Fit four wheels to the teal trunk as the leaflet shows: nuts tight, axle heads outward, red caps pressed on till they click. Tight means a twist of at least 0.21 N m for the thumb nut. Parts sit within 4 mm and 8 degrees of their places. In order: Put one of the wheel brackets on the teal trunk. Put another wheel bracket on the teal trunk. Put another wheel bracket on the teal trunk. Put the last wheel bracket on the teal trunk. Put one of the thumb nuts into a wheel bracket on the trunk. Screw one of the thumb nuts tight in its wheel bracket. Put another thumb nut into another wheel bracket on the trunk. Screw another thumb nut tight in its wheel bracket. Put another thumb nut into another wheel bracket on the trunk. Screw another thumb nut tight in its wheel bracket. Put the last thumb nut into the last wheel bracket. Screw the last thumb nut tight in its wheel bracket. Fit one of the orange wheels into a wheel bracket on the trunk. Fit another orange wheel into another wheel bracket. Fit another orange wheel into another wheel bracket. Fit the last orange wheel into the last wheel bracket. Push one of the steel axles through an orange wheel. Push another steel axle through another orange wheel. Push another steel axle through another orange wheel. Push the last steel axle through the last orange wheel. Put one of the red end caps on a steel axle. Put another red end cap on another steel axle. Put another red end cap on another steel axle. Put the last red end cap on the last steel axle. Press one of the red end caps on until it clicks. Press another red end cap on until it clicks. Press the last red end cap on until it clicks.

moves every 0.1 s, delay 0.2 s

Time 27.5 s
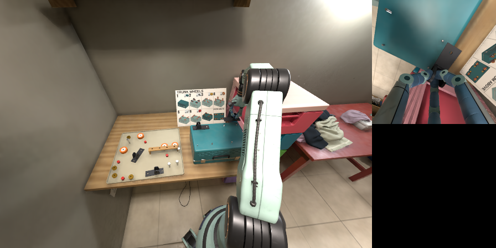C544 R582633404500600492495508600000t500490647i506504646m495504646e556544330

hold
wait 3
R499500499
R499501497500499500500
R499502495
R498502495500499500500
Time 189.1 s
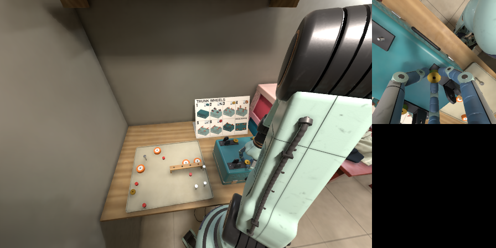C544 R579644328501600499402501482024t500481647i517509647m481512647e545514286

R500500501500551500500
R500500501500552499500i483494492m515490492
R500499500500552499500
R501499500500551500500i482495492m514490493
R501500501500552500500i482496492
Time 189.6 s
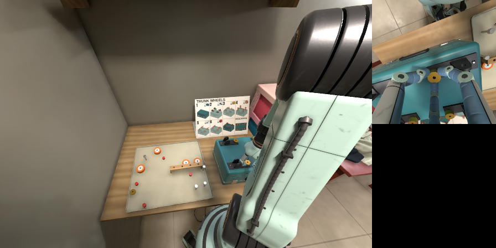C544 R579644328501600499425501566021t500482646i517507646m484510646e545514286

R501499501500552499500
R501499500500552499500
R501500500500552500500
R501499500500552500500
R502499500500552499500
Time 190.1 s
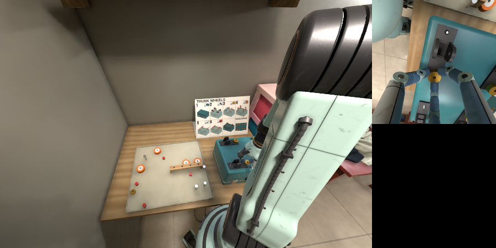C544 R579644328500600499514501599021t500482646i517507646m484510646e545514286

R502500500500552499500i481497491m513489492
R501499500500552500500
R501499500500553500500
R502499499500552499500
R501499499500552499500
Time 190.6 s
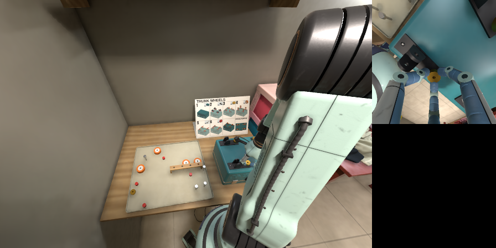C544 R579644328499600500591501542021t500481646i516507646m484510646e545514286

R501499499500552500500i482498493m514491493
R501499499500551500500
R501499499499551499500
R500499498499552499500
R500499498500553499500
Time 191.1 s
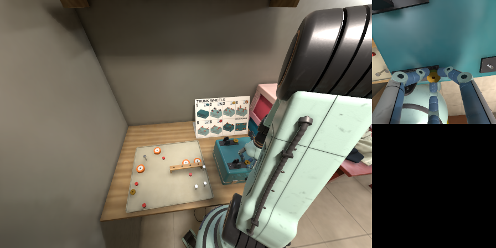C544 R579644328499600500585501447021t500481646i515507646m483509647e545514286

R500499498500551500500
R499499499500551500500i484497492m516492491
R499499499500552499500
R499499499500547499500
R499499499500528500500
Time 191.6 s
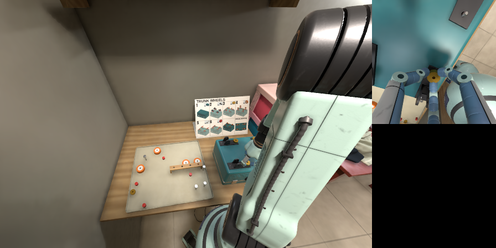C544 R579644328500600500491500400021t500481646i515508646m482509647e545514286

R500499500
hold
hold
hold
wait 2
R499498500
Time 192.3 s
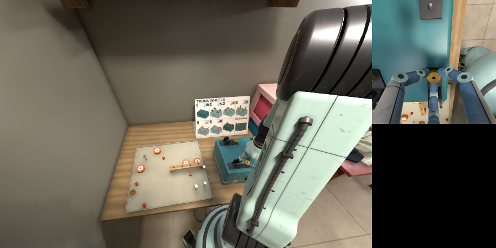C544 R579644328500600500458500409021t500482646i515508646m482509647e545514286

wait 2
R499498499500499500500t500507497i488497495m512494495
R499498499500497500500t500502499i496499499m504498499
R499497500500494500500t500499500i501501500m499501500
R499495500500488500500t500497500i503502500m497502500
R499494500500471500500t500496499i504502499m496503499
R499494500500453500500
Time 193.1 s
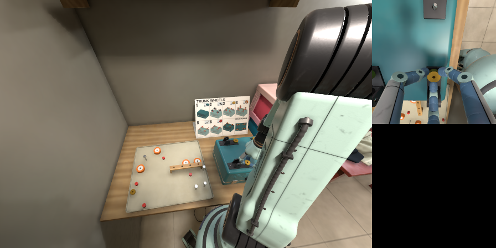C544 R579644328500600500463500407023t500480646i516509647m481509647e545514285

R500495500500444501500t500498500i504502500
R500497500500443501500m499501500
R500500500500444500500t500499501
R500500500500443500500i501501500
R500500500500443501500
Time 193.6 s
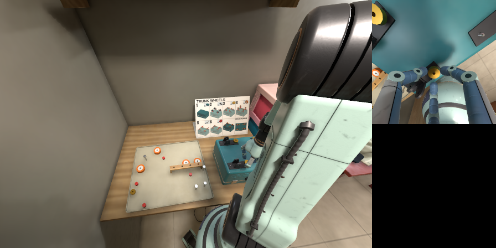C544 R579641328500600500544500410033t500476646i521511646m478512646e543513283

R501500500500443501500
R501500500501444500500m501500500
R500500500501443500500
R499500500500444500500
R500500500500444500500
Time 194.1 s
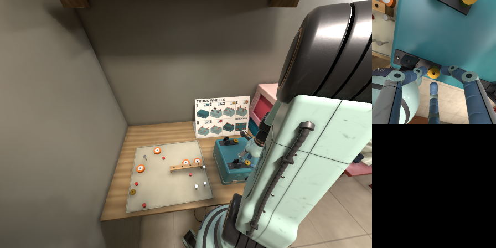C544 R579641328500600501600500508034t500475646i522512646m478512646e543513283

R500500500500443501500
R500500500500444501500
R500500500500443500500
R500500500500444500500
R500500500500444500500
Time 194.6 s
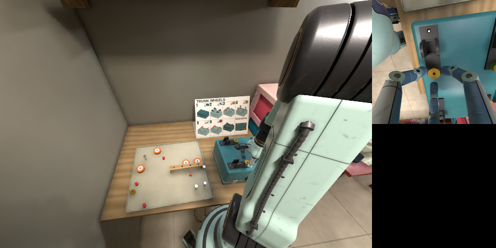C544 R579641328500600500539500592033t500475646i522512646m479512646e543513283

R500500500500444500500
R500500500500444500500
R500500500500443500500
R500500500500443500500
R500500500500443501500
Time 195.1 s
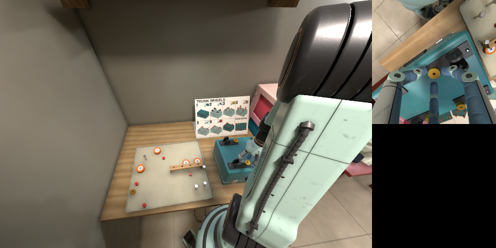C544 R579641328500600500437500578033t500475646i522512646m479512646e543513283

R500500500500444501500
R500500500500444500500
R500501500501443500500
R500502500501447500500
R500502500500467500500
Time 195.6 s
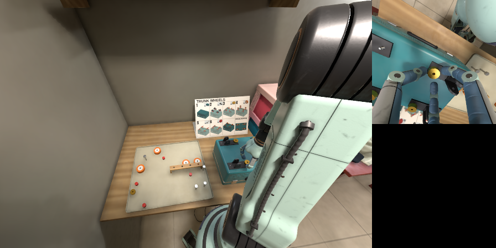C544 R579641328500600500402500481033t500475646i522512646m479512646e544513283

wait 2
R500500500500500500500
hold
R500501500t500504500i496498500m504498500
R501505500500502500500
R501508500500504500500t500505500i496498500m504498500
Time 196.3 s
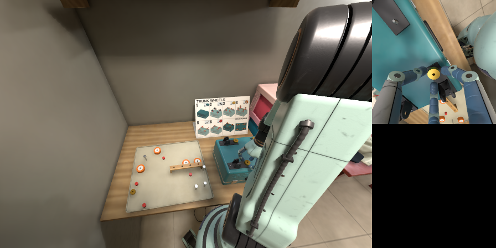C544 R579642328500600500417500444033t500475646i522512646m479512646e544513284

R500506500500510500500t500505500i496498500m504498500
R500502500500518500500i496498500m499500500
R500500499500532500500t500499500i498499500m499500500
R500500499500546499500t500504498i494497497m506496497
R500500500500551499500t500509496i489495495m512493495
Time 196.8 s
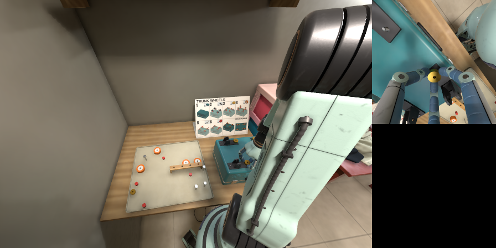C544 R579644328500600500407500464024t500481647i518509647m482511647e545514286

R500500501500551500500t500512494i485492491m517490491
R500500501500551500500t500511495i485493492m515490492
R500500501499552500500i484494492
R500499501499552500500
R501499501500552499500i484495492
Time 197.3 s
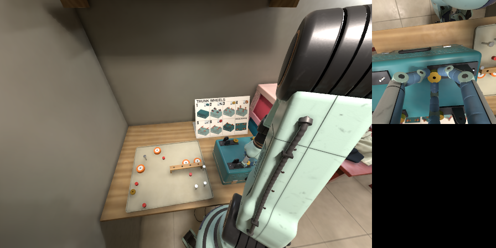C544 R579644328500600500412500548021t500483646i517507646m484511646e545514286

R501499501500552499500
R501499501500552499500
R501500501500551500500
R501499501500553500500
R502499500500552499500
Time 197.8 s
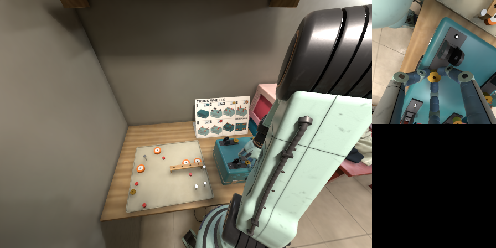C544 R579644328500600499503501600021t500483646i517507646m484511646e545514286

R502499500500551499500i484496492
R501499500500552499500
R502499500500552500500
R502499500500552500500
R501499499500552499500
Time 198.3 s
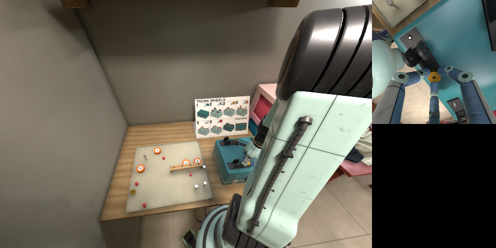C544 R579644328500600499585500552021t500482646i517507646m484510646e545514286

R501499499500552499500i484497493m513490493
R501499499500552499500
R501499499500552499500
R501499499500551500500
R501499498500551500500
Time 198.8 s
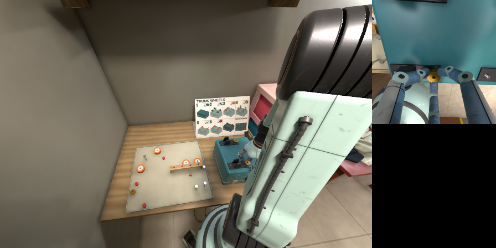C544 R579644328500600500594500466021t500482646i517507646m483510646e545514286

R500499498499553500500
R500499499499552499500i485497493m515492492
R500499499499552499500
R499499499500551499500
R500499499500548500500
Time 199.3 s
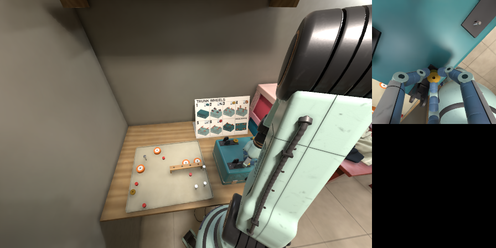C544 R579644328500600500512500401021t500482646i516508646m482509647e545514286

R500499499500531500500
hold
Rt500509496i488497495m513492493
Rt500507497i490498496m511494494
Rt500505498i493498497m509495496
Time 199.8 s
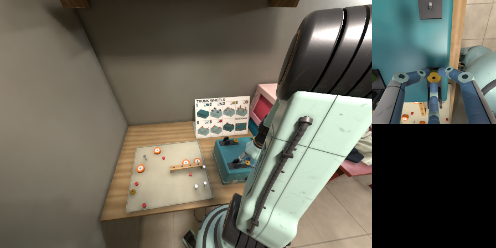C544 R579644328500600500458500409021t500482646i516508646m482510647e545514286

R499499500500499500500t500502499i497499499m503498499
R499499500500498500500t500499500i501500500m499500500
R499498499500494500500t500497500i502502500m497502500
R499496500500488500500t500496500i503502500m496502500
R499494500500470500500m497502500
R500494500500452500500
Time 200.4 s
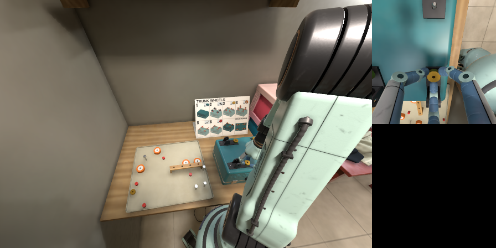C544 R579644328500600500464500407026t500479646i518509646m480511647e545514285

R500496499500445500500
R500498500500443501500t500499500i501501500
R500499500500443501500t500498500
R500500500500444500500i501502500
R500500500500443500500
